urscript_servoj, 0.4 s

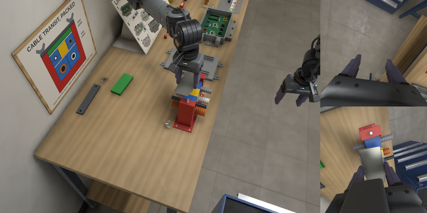R joints -30 1 -1 135 10 -99 -135, 278 -250 195, 11 3 -99, 80 59 10, 57. L joints 69 14 -103 70 -66 -13 -71, 489 81 120, 0 0 -100, -58 -81 0, 70. Torso joints 746. Base. Camera 767 -626 894, -51 27 -81, 47 88 0
servoj([-0.5169, 0.0233, -0.0261, 2.3508, 0.1831, -1.7290, -2.3525]) # right
rq_move(100) # right
servoj([1.2080, 0.2493, -1.7948, 1.2166, -1.1562, -0.2201, -1.2311]) # left
rq_move(66) # left
set_torso([0.746])
set_base([0.000, 0.000, 0.0000])

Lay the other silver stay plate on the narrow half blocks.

servoj([-0.5105, 0.0122, -0.0734, 2.2859, 0.1462, -1.6636, -2.3843]) # right
rq_move(127) # right
servoj([1.2078, 0.2487, -1.7946, 1.2157, -1.1556, -0.2198, -1.2315]) # left
set_base([0.000, 0.000, -0.0004])
